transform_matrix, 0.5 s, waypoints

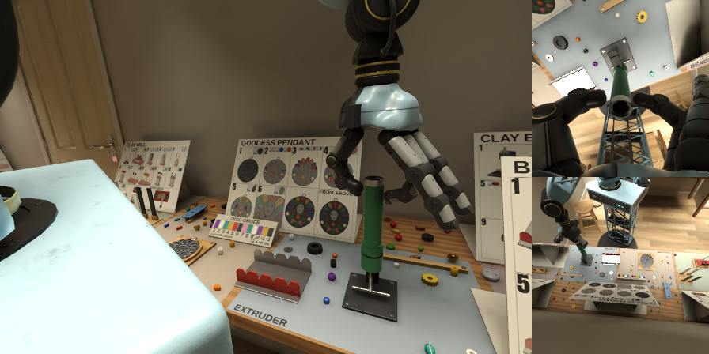R 528 40 987, 0 0 -100, -3 -100 0, 38, tips 0 -32 158, 30 113 166, 0 29 160, -30 115 165. Camera 153 -163 1141, 59 77 -26, 78 -62 -8
matrix: 1.000 -0.026 0.002 0.528 -0.026 -1.000 0.001 0.040 0.002 -0.001 -1.000 0.987; gripper: 0.038; thumb: 0.000 -0.032 0.158; index: 0.030 0.113 0.166; middle: 0.000 0.029 0.160; ring: -0.030 0.115 0.165

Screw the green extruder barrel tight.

matrix: 0.579 0.816 0.001 0.528 0.816 -0.579 0.000 0.039 0.001 0.001 -1.000 0.987; gripper: 0.036; thumb: 0.000 -0.031 0.158; index: 0.030 0.124 0.157; ring: -0.030 0.125 0.157
